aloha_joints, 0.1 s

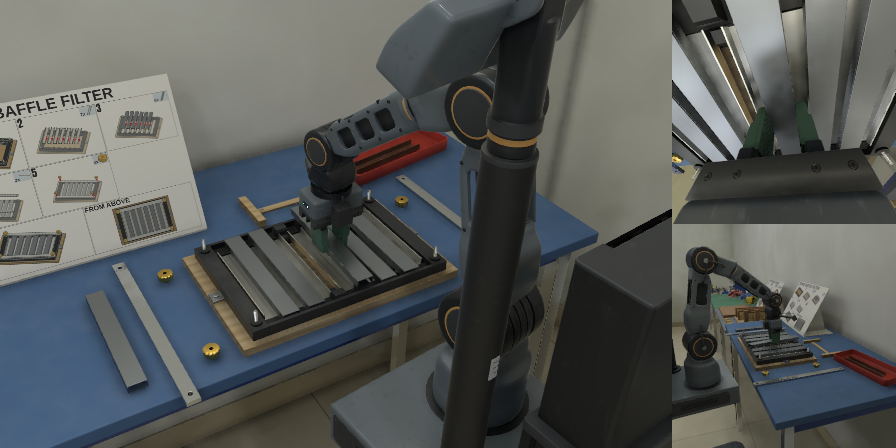R joints -7 1 126 -1 51 13, 400 40 46, 4 -1 -100, -9 -100 0, 29. Torso joints 394. Base. Camera -436 638 766, 67 -49 -56, -59 -81 1
[-0.122, 0.016, 2.192, -0.013, 0.890, 0.221, 0.31, 0.394, 0.000, 0.000, 0.000]

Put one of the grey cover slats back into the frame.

[-0.121, 0.030, 2.204, -0.014, 0.862, 0.220, 0.00, 0.394, 0.000, 0.000, 0.000]
